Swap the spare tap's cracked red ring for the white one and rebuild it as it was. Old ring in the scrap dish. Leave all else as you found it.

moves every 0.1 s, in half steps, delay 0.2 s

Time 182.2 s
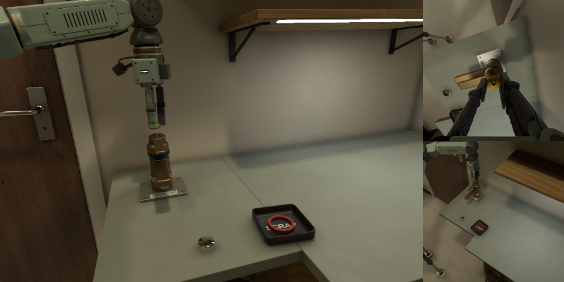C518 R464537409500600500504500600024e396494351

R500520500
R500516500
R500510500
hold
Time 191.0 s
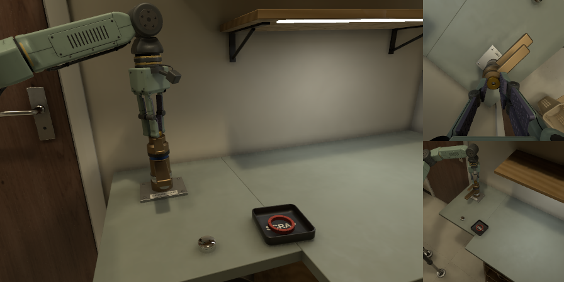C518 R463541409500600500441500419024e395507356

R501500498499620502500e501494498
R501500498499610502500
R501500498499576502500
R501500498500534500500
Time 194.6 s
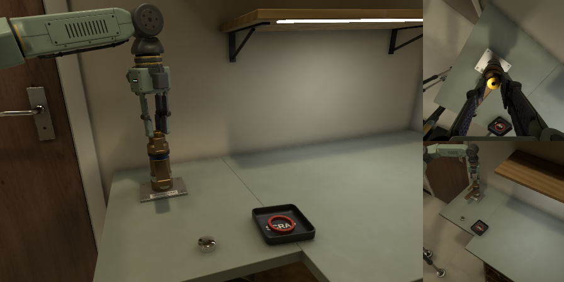C518 R464542409500600500556500583029e395497352

R500502500500476500500
hold
hold
R500498500500502500500
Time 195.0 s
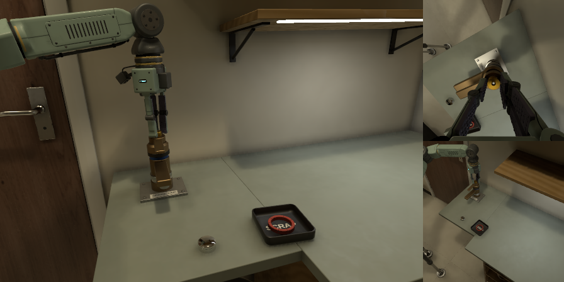C518 R464542409500600500518500598024e395498352

R500498500500534500495
R500498500500576500500
R500498500500608500500e497534516
R502498501500620500500
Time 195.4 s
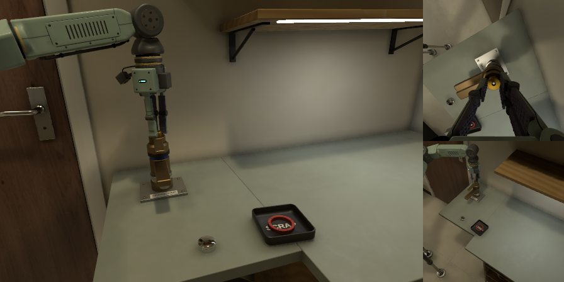C518 R463542409500600500526500597024e395499352

R502498501500626500500
R502498501500630500500e501522511
R502498501500626500500e500504503
R502498501500628500500
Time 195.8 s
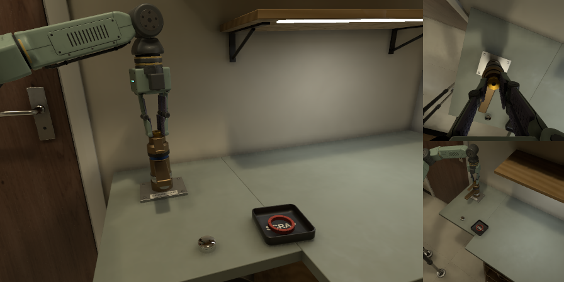C518 R463542409500600500588500547024e395505355

R502498501500628500500e501490496
R503498500500630500500
R503498500500628500500e501494498
R501498498500628500500e502498501
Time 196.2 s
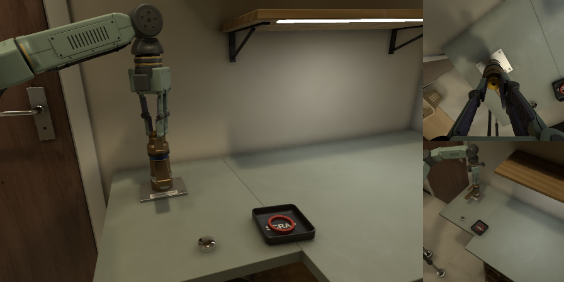C518 R463542409500600500592500461024e395506356

R501498498500626500500
R501498498499628502500e501496498
R501498498499630502500
R501498498500628500500e501494498
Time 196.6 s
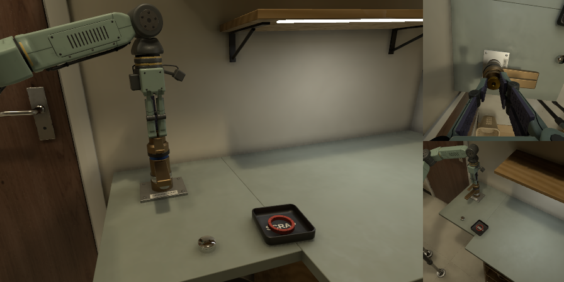C518 R463542409500600500528500404024e395507356

R501498498498628499500e500494497
R501498498499628502500
R501498498499628502500e502500501
R501498498499626502500e500500500
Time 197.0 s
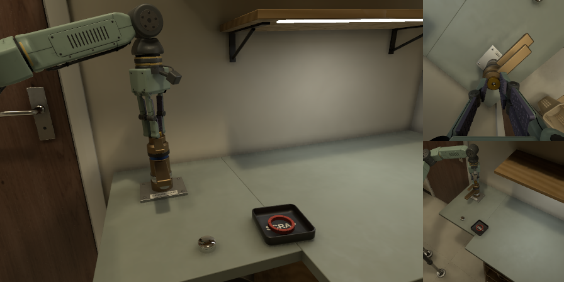C518 R463542409500600500441500419024e395506356

R500498500500620500500
R500498500499612502500e501494498
R500498500499578502500
R500498500500534500500
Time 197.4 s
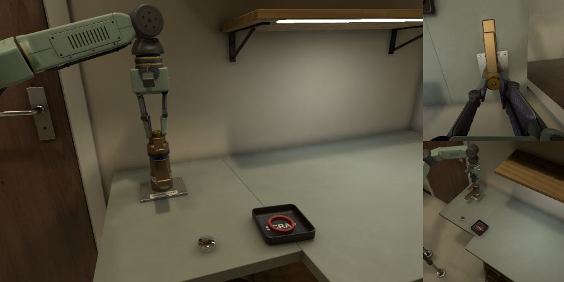C518 R464542409500600500400500494024e395507356

hold
hold
hold
hold
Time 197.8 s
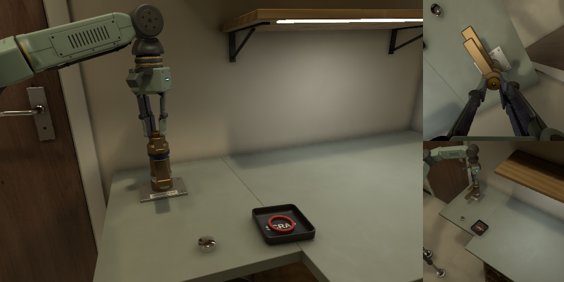C518 R464542409500600500404500528024e395506356

hold
hold
R500496500
hold
hold
R500496500500500500510
R500496500500500500506
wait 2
R500502500500486500500e499490494
R498502499500452500500
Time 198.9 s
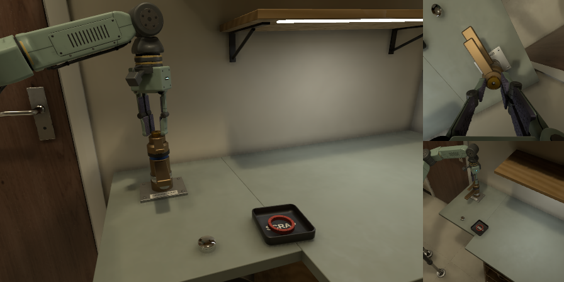C518 R464541409500600500404500528030e395506356

R498500499500416500500
R500500500500390500500
R500500500500378500500
R499500502500376500500
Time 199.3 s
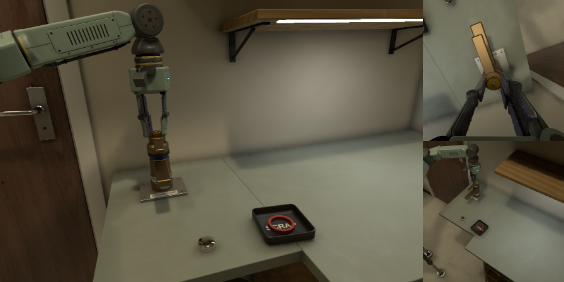C518 R464541409500600500400500498030e395503354

R500500500500374500500e501484493
R500500500501372498500
R500500500501370498500e497504500
R498498499500372500500
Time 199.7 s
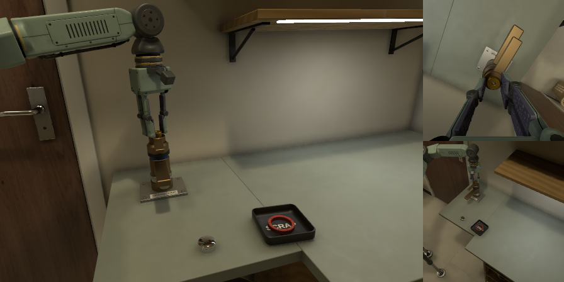C518 R463541409500600500437500423030e395497352

R500500500500374500500e502502501
R500500500500374500500e500498500
R502500501500374500500e500506503
R500500500500372500500e500500500
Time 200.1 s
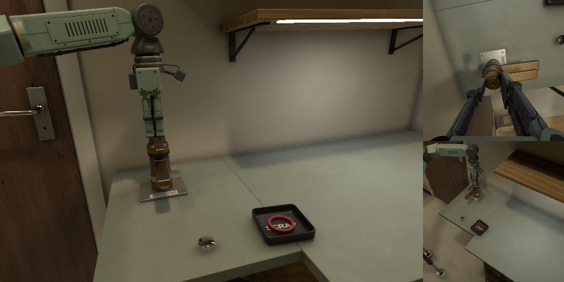C518 R463541409500600500523500403030e395496351

R500500500500372500500e499504502
R500500500500374500500e498498499
R500500500500372500500e500502500
R500500500502372501500e501498498
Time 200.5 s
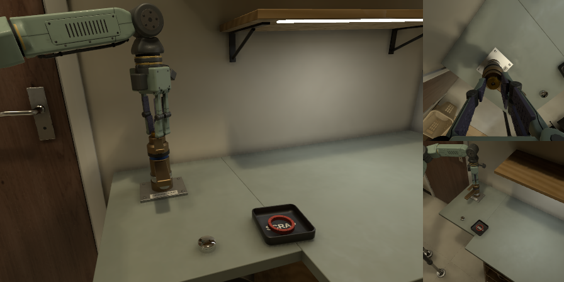C518 R464541409500600500590500457030e395497352

R500500500500370500500e500500500
R500500500500372500500e500498500
R500500500500378500500e499504502
R500500500500388500500e500506503
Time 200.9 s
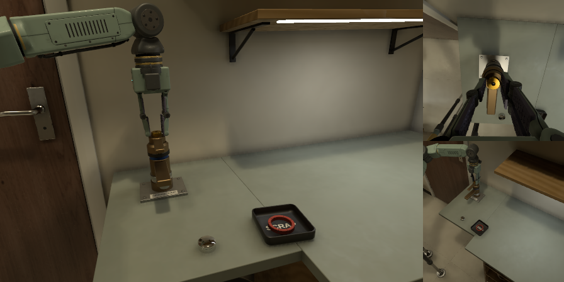C518 R464541409500600500590500543030e395497352

R500500500500408500500
R500500500500436500500
R500500500500464500487
R500500500500484500500
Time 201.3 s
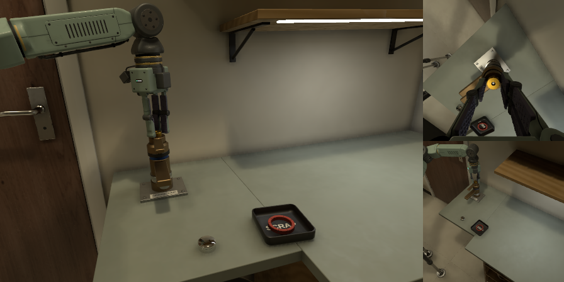C518 R464542409500600500533500594030e395497352

hold
hold
hold
hold
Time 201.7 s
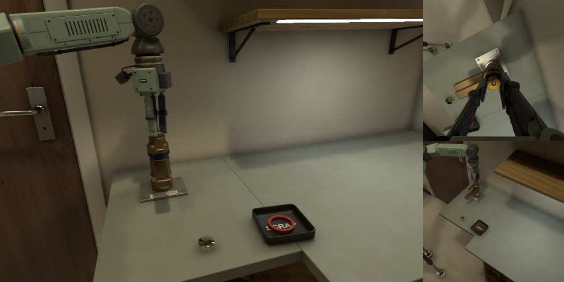C518 R463542409500600500517500599024e396495351

R500500500500500500490
hold
R500500500500516500500
R500500500500556500500
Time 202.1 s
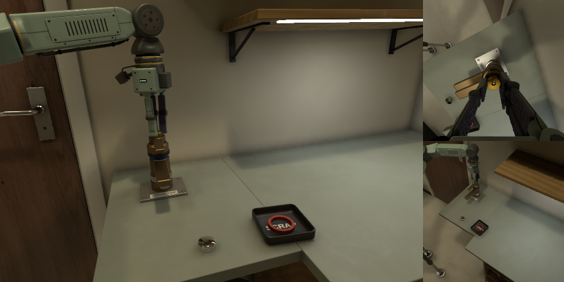C518 R463542409500600500517500599024e396495351

R500500500500594500500
R500500500500616500500
R502498501500624500500e498540519
R502498501500628500500
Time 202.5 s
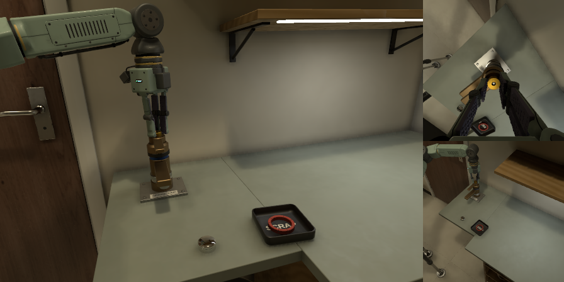C518 R463542409500600500550500587023e395498352

R502498501500628500500
R502500501500626500500e501510506
R500498500500628500500e500504503
R502498501500626500500e502506504
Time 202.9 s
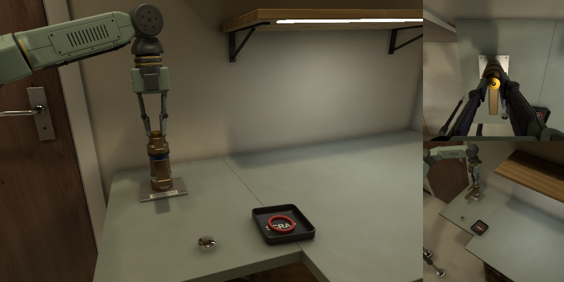C518 R463542409500600500599500517023e395505355

R500498500499630502500e503496500
R503498500499628502500
R501498498500628500500e501496498
R501498498500628500500e500494497
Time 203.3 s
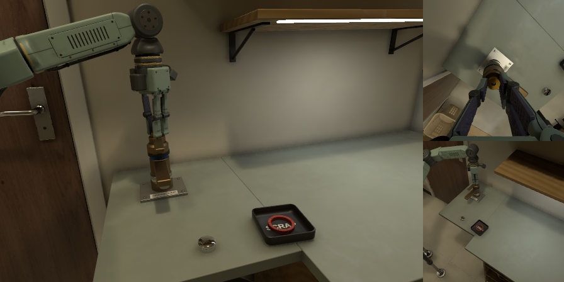C518 R463542409500600500574500433023e395506356

R501498498500630500500
R501498498500628500500e500496500
R501498498499628502500
R501498498499626502500e503496500
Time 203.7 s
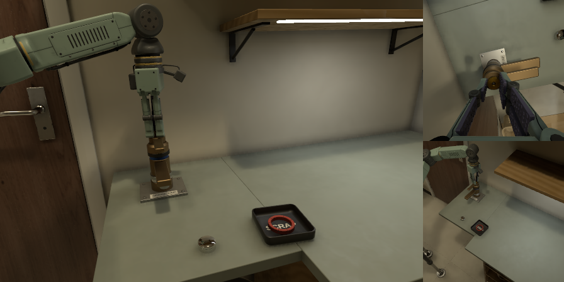C518 R463542409500600500494500400023e395507356

R500498500499628502500e501496498
R500498500499628502500
R500498500499626502500e501496498
R500498500499618502500e501494498
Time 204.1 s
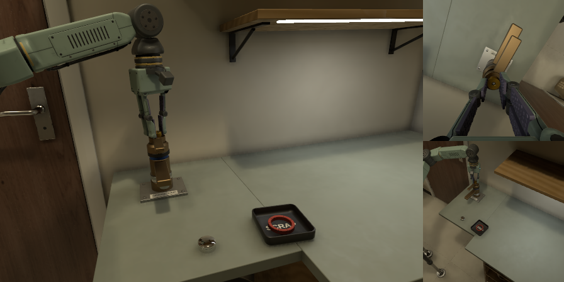C518 R464542409500600500418500442023e395506356

R500498500499596502500
R500500500500556500500
hold
R500500500500506500500
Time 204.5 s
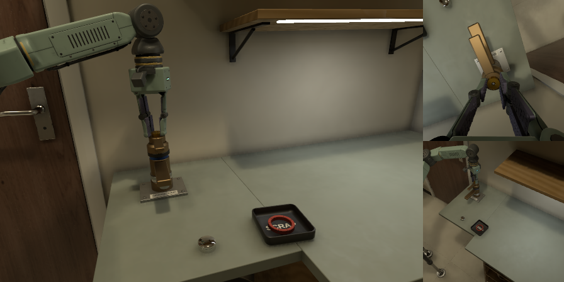C518 R463542409500600500402500519024e395506356

hold
hold
R500500500500500500510
R498500499500500500505
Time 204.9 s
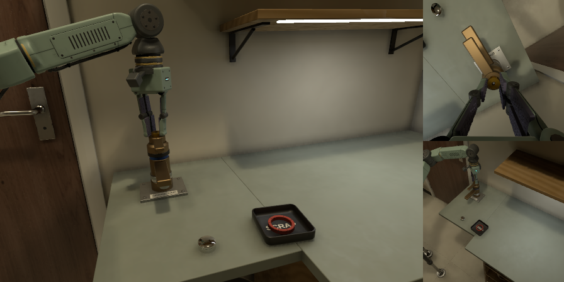C518 R464542409500600500404500527023e395507356

hold
R500500500
R501492498500500500508
R503474497
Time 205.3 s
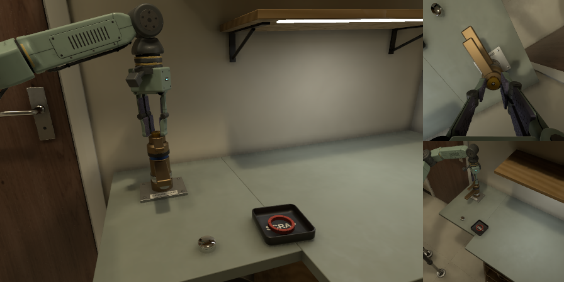C518 R463542409500600500404500527029e395507356

R510460482500498500500
R526460452500492500500
R543472422500486500509
R556490399500482500500
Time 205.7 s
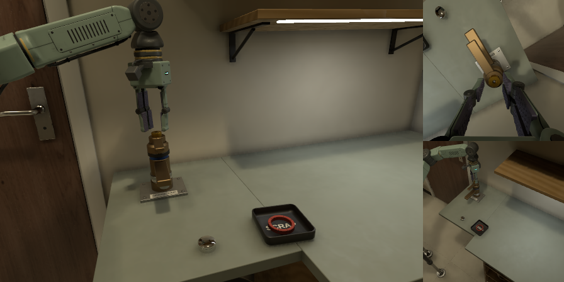C518 R464537407500600500404500527037e396505356

R562510388500478500500
R563528384498476499500e503478490
R562540386498476499500
R558554390498476499500
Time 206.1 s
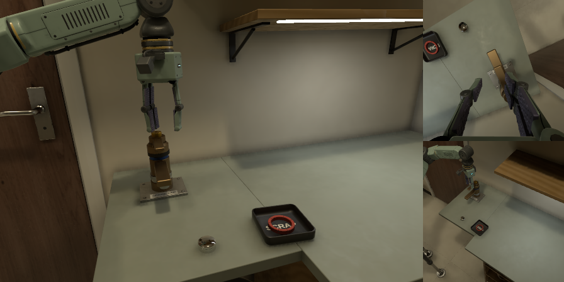C518 R475535389500600501401500515046e396500354

R556566396498476499500e522518523
R553580404498476499500e528530533
R547592417498476499500
R536606434498478499500e529542534
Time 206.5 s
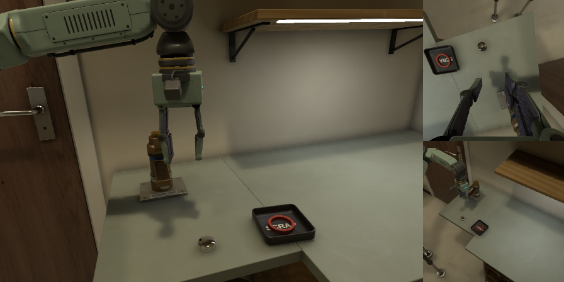C518 R487545366499600501400499498046e398498354

R525602453498482499500e524562537
R514588473497488497500
R506556489
R501528498
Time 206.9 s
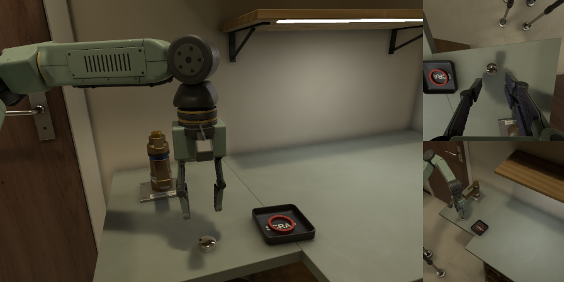C518 R494565352499600501401499483046e405506361

R500512500500500500500
R500504500
hold
hold
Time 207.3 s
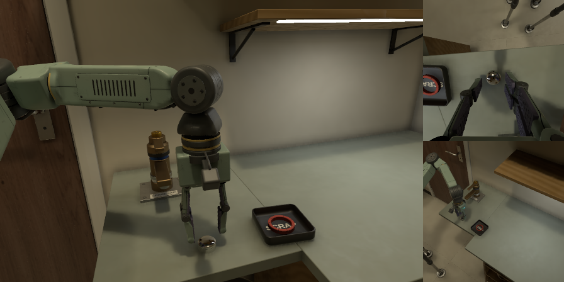C518 R495573351500600500402500481046e405511363

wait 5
R500514500
R500526500
R500532500
R501528498500500500494
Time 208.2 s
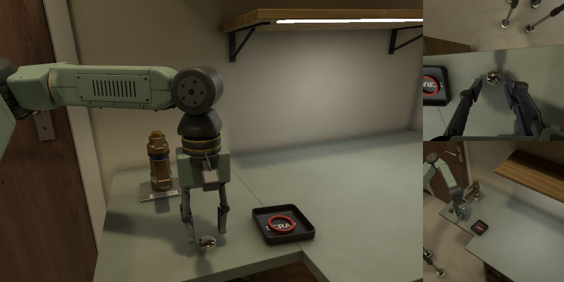C518 R495574351500600500402500481046e405511363

R501520498
R500510500
hold
R500502500
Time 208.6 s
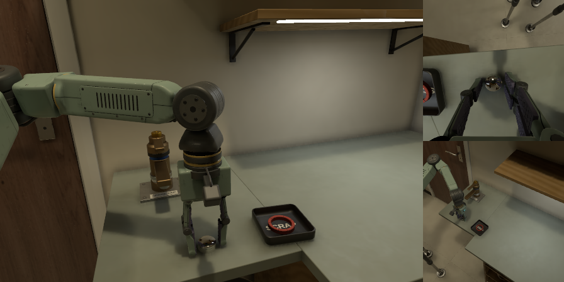C518 R495580351500600500402500481042e406513364

R500502500501500498460
R500500500
hold
hold
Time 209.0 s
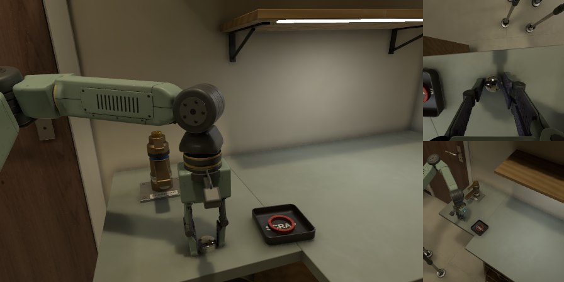C518 R495580351500600500402500481036e406514364

hold
hold
hold
hold
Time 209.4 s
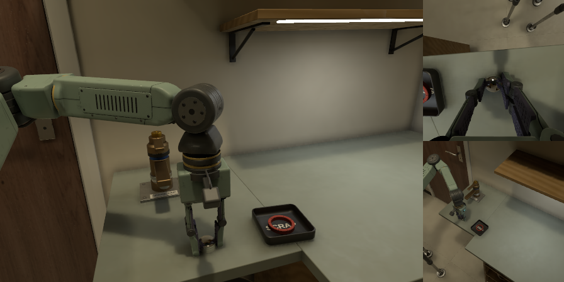C518 R495580351500600500402500481032e406514364

R500478500
R497452503
R493418512500502500500
R487398526499504502500
